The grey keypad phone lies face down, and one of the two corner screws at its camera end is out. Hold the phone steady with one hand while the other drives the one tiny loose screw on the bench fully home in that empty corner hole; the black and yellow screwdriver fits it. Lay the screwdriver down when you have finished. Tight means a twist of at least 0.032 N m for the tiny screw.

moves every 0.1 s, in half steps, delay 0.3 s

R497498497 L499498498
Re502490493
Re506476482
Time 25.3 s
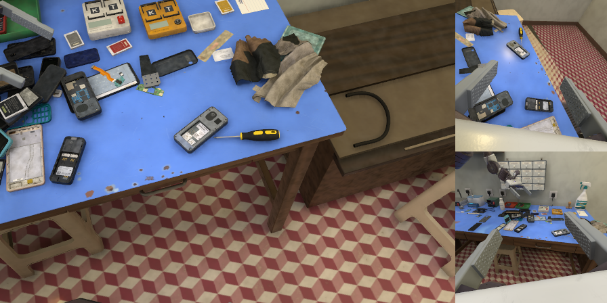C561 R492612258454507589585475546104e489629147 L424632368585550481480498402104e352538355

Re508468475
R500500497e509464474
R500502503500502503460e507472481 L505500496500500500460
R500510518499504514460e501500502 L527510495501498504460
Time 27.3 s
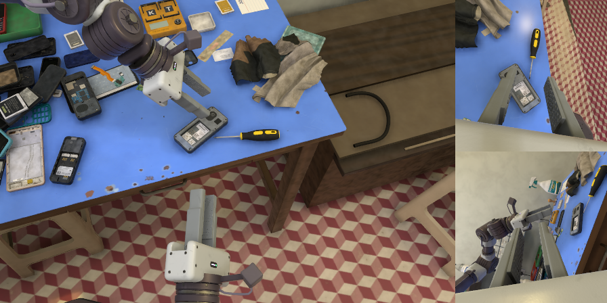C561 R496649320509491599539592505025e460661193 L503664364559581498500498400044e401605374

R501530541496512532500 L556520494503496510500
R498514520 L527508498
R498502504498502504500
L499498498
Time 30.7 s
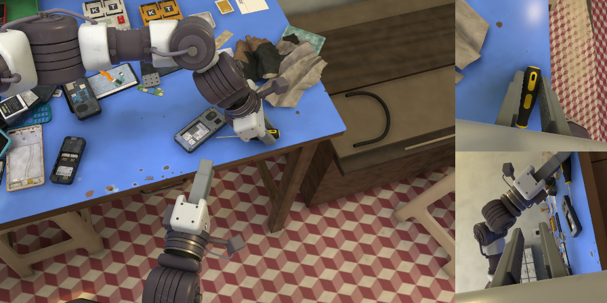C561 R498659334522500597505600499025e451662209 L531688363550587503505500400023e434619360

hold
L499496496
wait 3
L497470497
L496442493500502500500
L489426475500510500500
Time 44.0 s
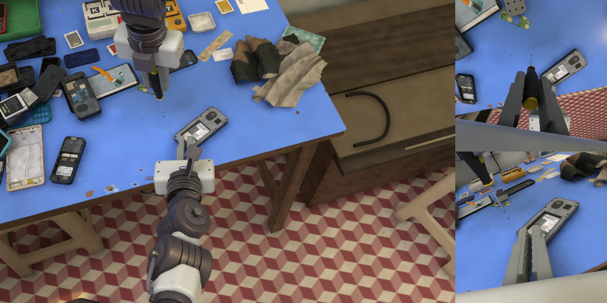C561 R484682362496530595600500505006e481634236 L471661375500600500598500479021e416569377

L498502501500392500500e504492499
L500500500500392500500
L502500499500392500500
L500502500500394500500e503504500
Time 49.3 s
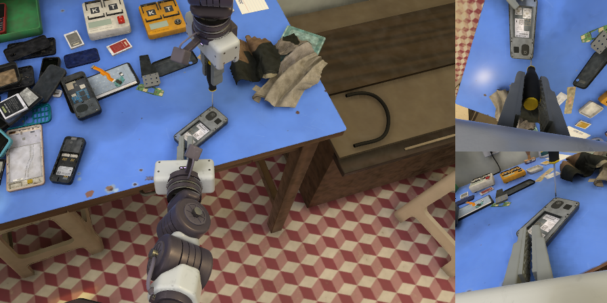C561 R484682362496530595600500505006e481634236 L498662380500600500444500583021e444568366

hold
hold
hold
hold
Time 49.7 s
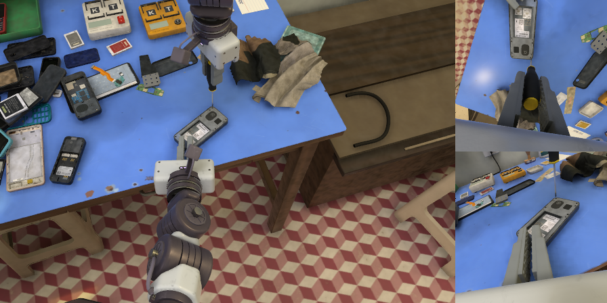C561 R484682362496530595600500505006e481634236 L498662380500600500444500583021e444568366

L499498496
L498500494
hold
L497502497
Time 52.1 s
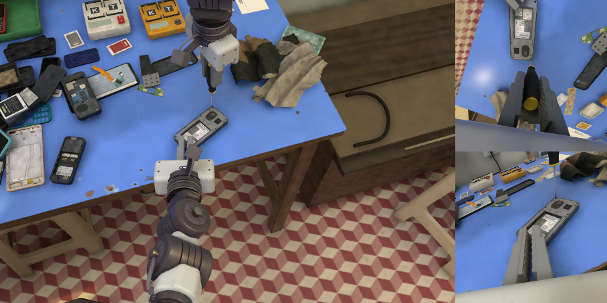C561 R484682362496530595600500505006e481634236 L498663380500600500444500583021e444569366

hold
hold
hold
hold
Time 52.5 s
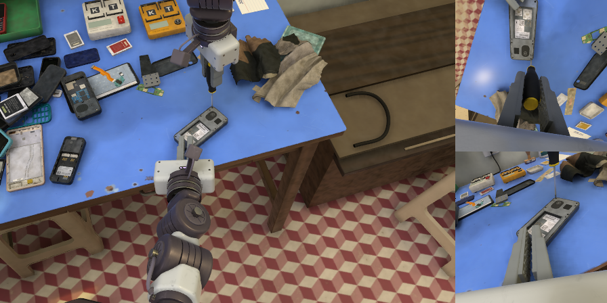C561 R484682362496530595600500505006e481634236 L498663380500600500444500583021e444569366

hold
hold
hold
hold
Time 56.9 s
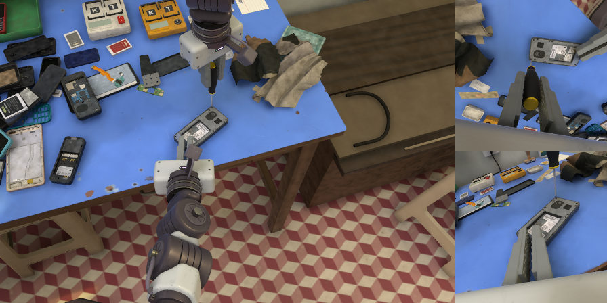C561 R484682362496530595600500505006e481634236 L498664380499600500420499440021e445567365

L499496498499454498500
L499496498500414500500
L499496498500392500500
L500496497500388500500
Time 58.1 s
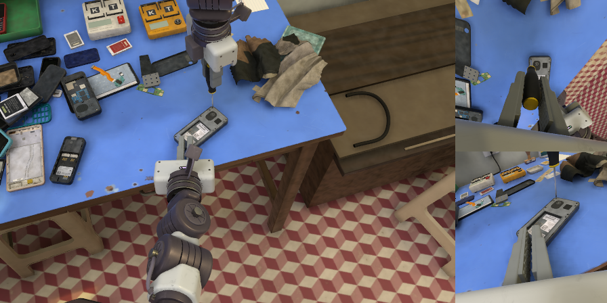C561 R484682362495530595600500505006e481633236 L498663380500600500566500425021e443571367

L499498498500388500500e509502495
L497500497500388500500e507500496
Re497502505 L500498497500388500500
L499498498500388500500e507506496
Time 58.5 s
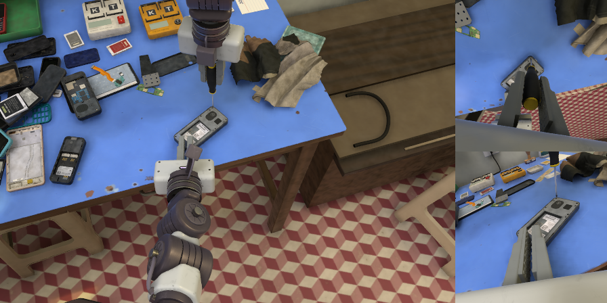C561 R484682362495530595600500505006e481634236 L498663380500600500600500497021e443571367

Re500504503 L497500500501386502500e509502495
L499496498500386500500e508496494
Re500506503 L499500496500390500500e509500495
L500496497500388500500
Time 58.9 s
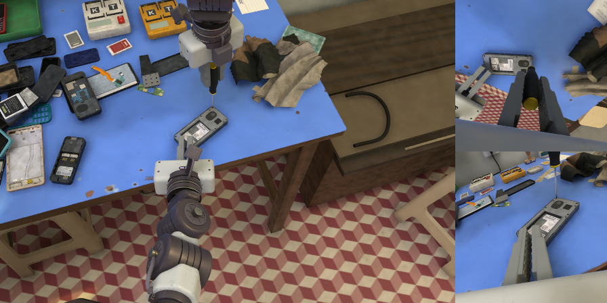C561 R484682362495530595600500505006e480633236 L498663380500600500570500571021e443571367

R499508496 L499498498500388500500e509500495
L496500498500388500500
L500496497500388500500e506500498
R499510496 L499498498500396500500
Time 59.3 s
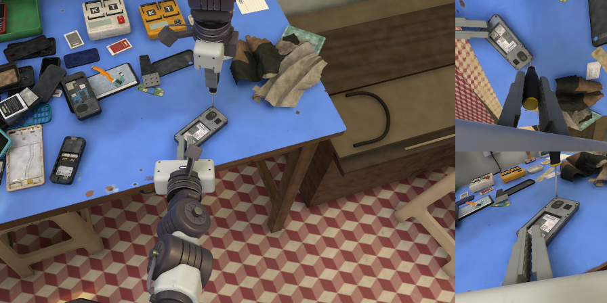C561 R484682362496530595600500505006e481634236 L498663380500600500496500600021e443571366

L499500498500434500500
L496502498500474500500
L499500498
hold
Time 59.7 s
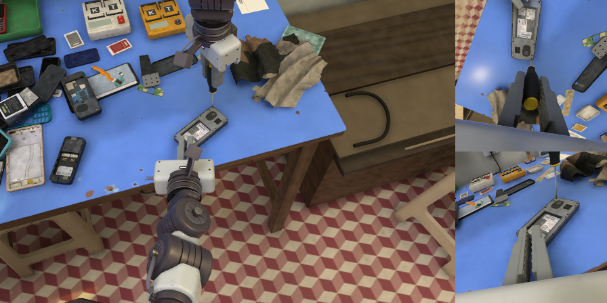C561 R484682362495530595600500505006e481634236 L498663380499600500428500569021e444572366

L499500498
L499502498500508500500
L499502498500546500500e507492496
Re498502504 L499502498500588500500
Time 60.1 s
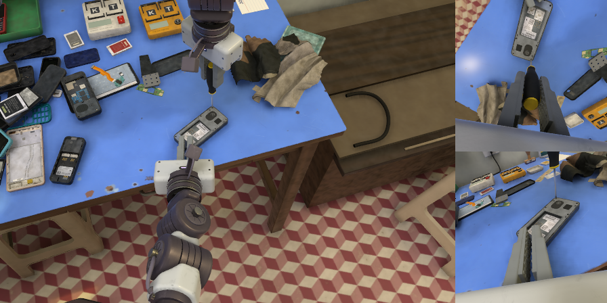C561 R484682362495530595600500505006e481634236 L498664380500600500425500566021e443573366

L499502498500608500500
L499502498500612500500
L499502498500614500500
L497502497500614500500
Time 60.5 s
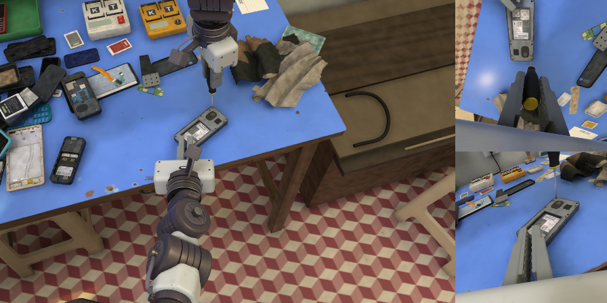C561 R484682362496530595600500505006e481634236 L498664380500600500467500595021e444570366

L497502497502614499500
L499502498502614499500e502498499
L499502498500616500500
L499502498500614500500e506506498
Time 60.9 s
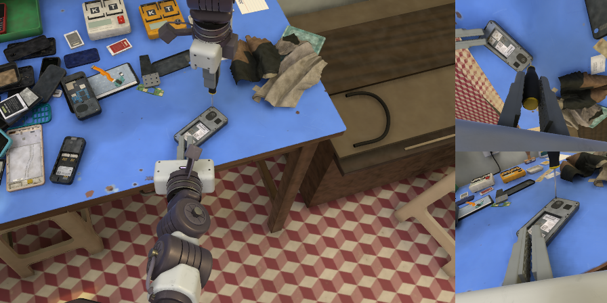C561 R484682362496530595600500505006e481634236 L498664380500600500547500588021e444567366

L499502498500614500500
L499502498500614500500e504508499
L499502498502612499500
L499502498500614500500e500506500
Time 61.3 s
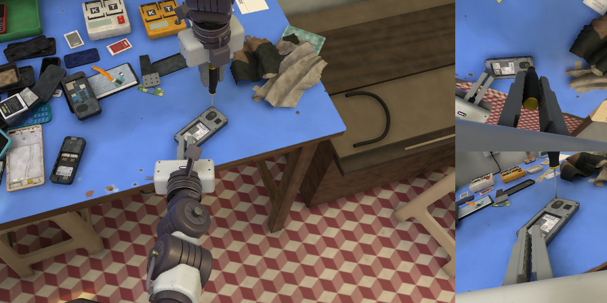C561 R484682362496530595600500505006e481634236 L498664380500600500597500524021e444567365

L499502498500614500500e506510498
L499502498500614500500
L499502498500616500500e506506498
L499502498500614500500
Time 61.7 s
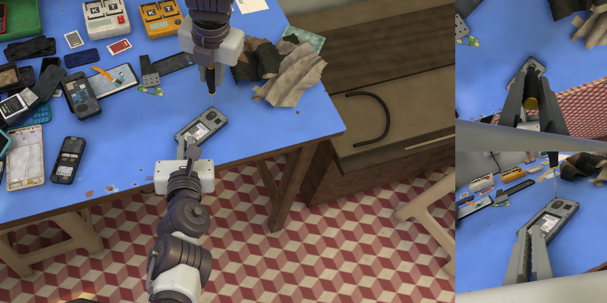C561 R484682362496530595600500505006e481634236 L498664380500600500584500445021e444568366

L499502498500612500500e506506498
L499502498499612498500
L499502498499612498500e502504499
L499502498500612500500
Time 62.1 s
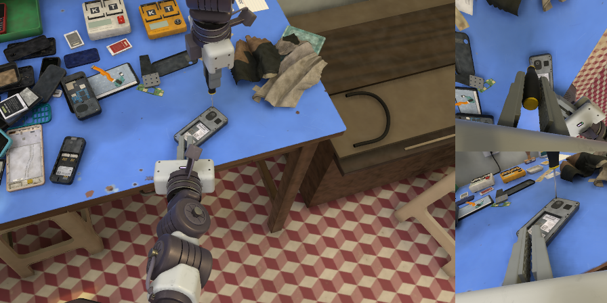C561 R484682362496530595600500505006e481634236 L498664380500600500515500401021e444567365

L500502497500616500500e506508498
R499508496 L499502498500606500500
L499502498500568500500
R499510496 L497502497500526500500
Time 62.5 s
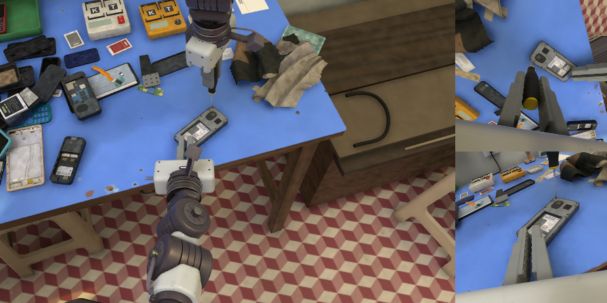C561 R484682362496530595600500505006e481634236 L498664380500600500438500421021e444567365

hold
hold
L499500498
L499496498500492500500
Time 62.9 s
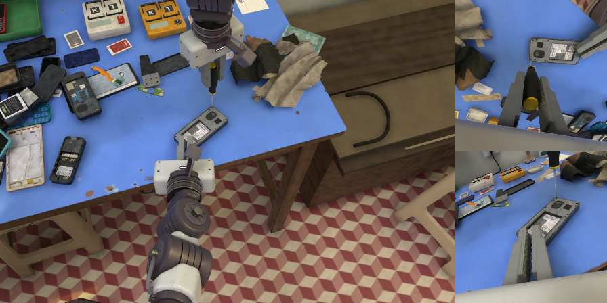C561 R484682362496530595600500505006e481634236 L498664380500600500417500444021e444566365

L499496498500454500500
L497496497500412500500
L497496497500392500500
L499496498500388500500
L499498498500388500500
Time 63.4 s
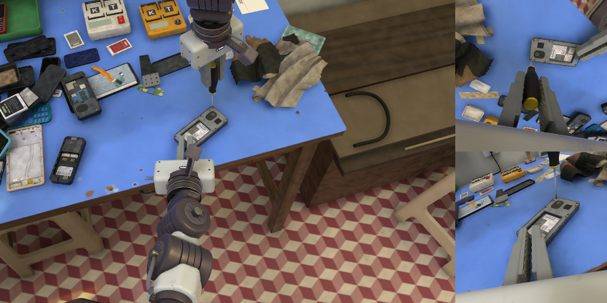C561 R484682362496530595600500505006e481634236 L498663380500600500432500427021e444568366

L499500498500388500500
L497500497500386500500e503504497
Re495500507 L497498497500386500500
L500496497501388502500e506498498
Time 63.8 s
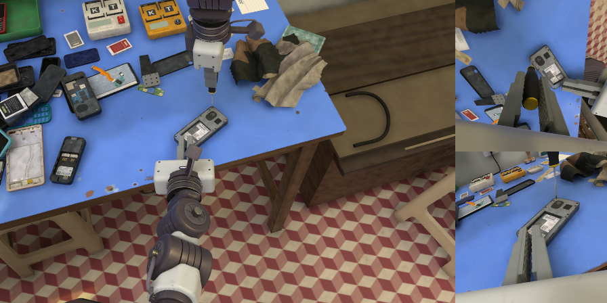C561 R484682362496530595600500505006e481634236 L498663380500600499506499400021e443572367

R499508496 L499498498501388502500e507498496
L500500497500386500500
R499510496 L500498497500386500500e506504498
L497498497500388500500
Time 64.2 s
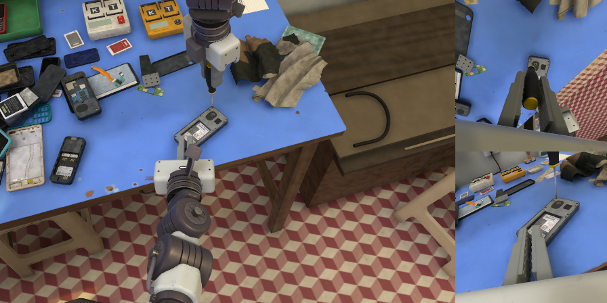C561 R484682362496530595600500505006e481634236 L498663380500600500578500437021e443571367

L499498498500386500500e507498496
L497500500500386500500
L499498498500386500500e509498492
L497500497501388502500
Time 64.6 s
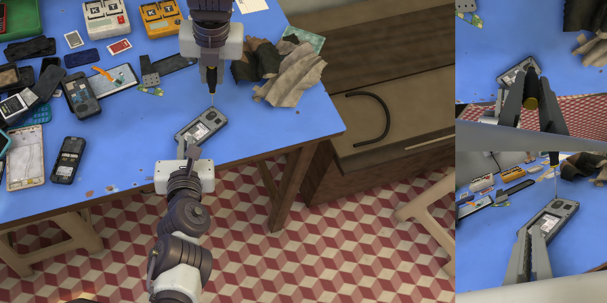C561 R484682362495530595600500505006e481633236 L498663380500600500597500525021e443572367

L500496497500386500500e507500496
R499508496 L500496497500386500500
L499498498500386500500e509498495
L497502497500386500500e506496495
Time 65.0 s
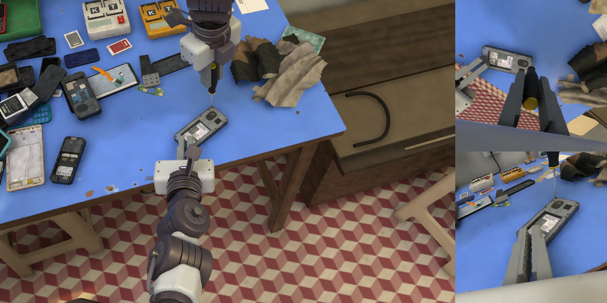C561 R484682362495530595600500505006e481634236 L498663380500600501556500583021e443572366

R499510496e497504505 L500496497500386500500
L499496498500386500500e504506499
L497498500500394500500e504506499
R498508494 L497502500500434500500
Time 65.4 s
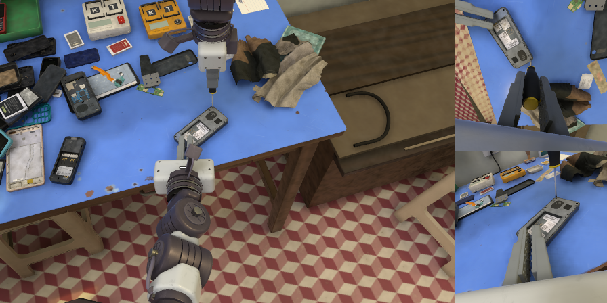C561 R484682362496530595600500505006e482634236 L498663380500600500477500597021e443571366

L499500498500474500500
R498510494 L499500496
hold
L497502497
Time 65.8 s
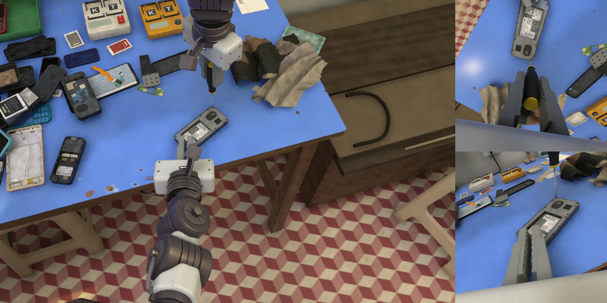C561 R484682362496530595600500504006e481634236 L498663380500600500425500567021e443572366

L497502500500508500500
L499502498500546500500
L499502498500588500500e510490494
L497502497500608500500
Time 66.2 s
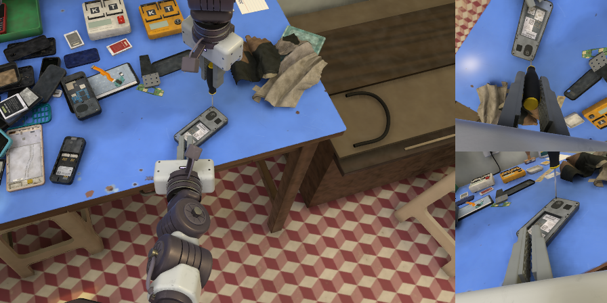C561 R484682362496530595600500504006e481634236 L498664380500600500425500566021e443572366

L497502497500614500500
L499502498500614500500
L499502498500616500500
L499502498500614500500
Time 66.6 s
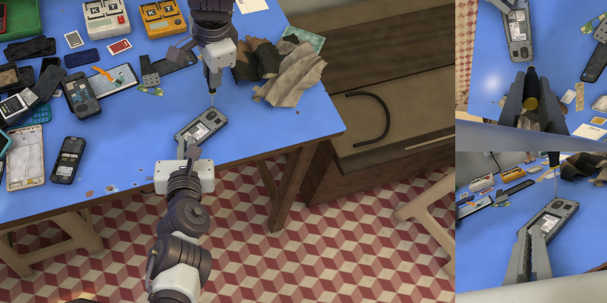C561 R484682362496530595600500504006e480633236 L498664380500600500487500599021e444569366

L499502498502614499500e502504499
L499502498502616499500
L499502498500614500500e506510498
L499502498500614500500
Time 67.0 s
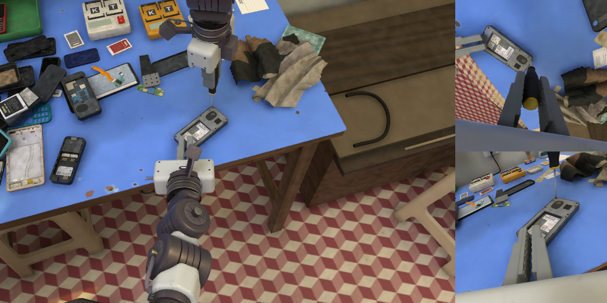C561 R484682362496530595600500504006e481634236 L498664380500600500557500582021e444567366

L499502498502614499500e502502499
L499502498502614499500e500504500
L499502498500614500500
L499502498500614500500e506506498
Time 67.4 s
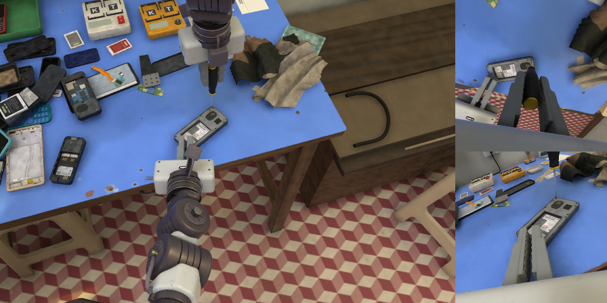C561 R484682362496530595600500504006e481634236 L498664380500600500599500513021e444567366

L499502498500614500500
L499502498500614500500e506508498
L499502498500614500500
L499502498500616500500e506508498
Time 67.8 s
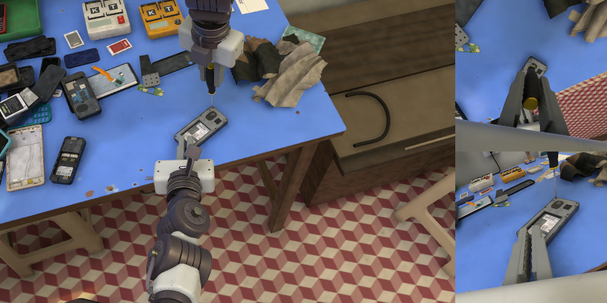C561 R484682362496530595600500504006e481634236 L498664380500600500577500436021e444567366

L499502498500614500500
L499502498500614500500e506508498
L499502498500614500500e504510499
L499502498500614500500
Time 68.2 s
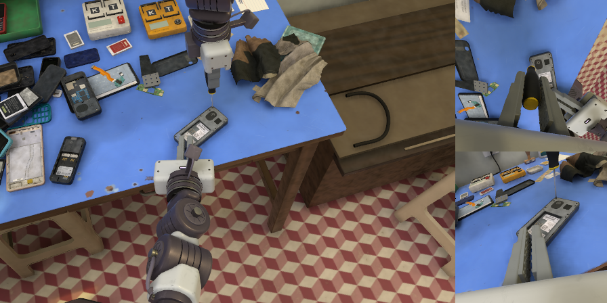C561 R484682362496530595600500504006e481634236 L498664380500600500505500400021e444567365

L499502498500604500500e507504496
L497502497500566500500
L497502497500526500500
L499502498500506500500
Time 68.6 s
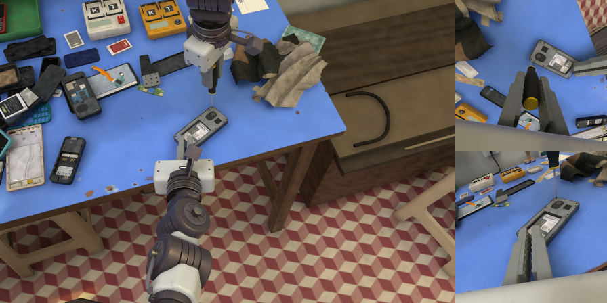C561 R484682362496530595600500504006e481634236 L498664380500600500430500428021e444567365

hold
hold
L499500498
L499496498500492500500
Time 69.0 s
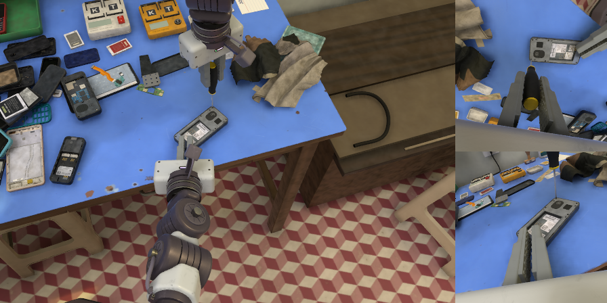C561 R484682362496530595600500504006e481634236 L498664380500600500417500444021e444567365

L500496497500454500500
L499496496500412500500
L497496497500392500500
L497496497500388500500
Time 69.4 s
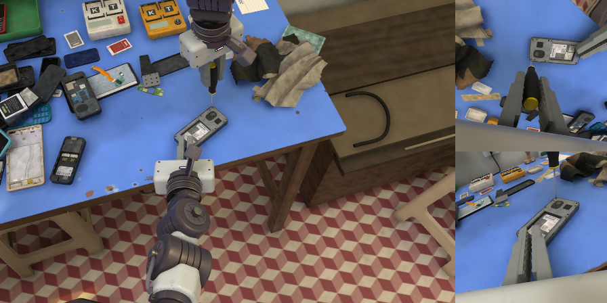C561 R484682362496530595600500504006e481634236 L498664380500600499425500433021e444568366

L499498498500386500500
L497500497500386500500e503506497
Re497500505 L499498498500388500500
L500496497501388502500
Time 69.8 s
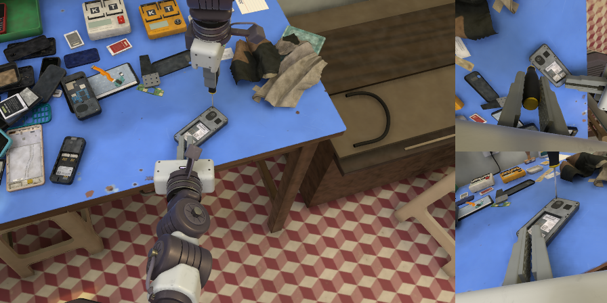C561 R484682362496530595600500504006e481634236 L498663380500600499497499400021e443571367

L497498497501386502500e506502498
L497500497500388500500e503498497
Re492500506 L500496497502386499500
L499496498500384500500e507504496
